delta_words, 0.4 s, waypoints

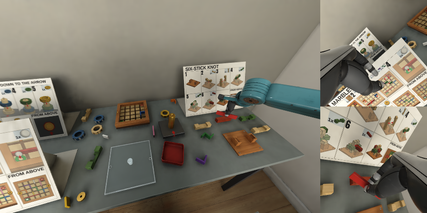R 344 390 397, 0 100 0, 47 0 88, 0, tips 16 36 125, 17 53 126, 6 44 68. L -480 173 88, 0 100 0, 24 0 -97, 6, tips 15 -31 124, 16 -62 125, 6 -44 74. Base. Head -14 41. Camera 501, 0 66 75, 100 0 0

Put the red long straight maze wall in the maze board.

R right 0t501506499i500495498m500500501 L right 0 open 1t500501500i500500499m500500500 B496501592
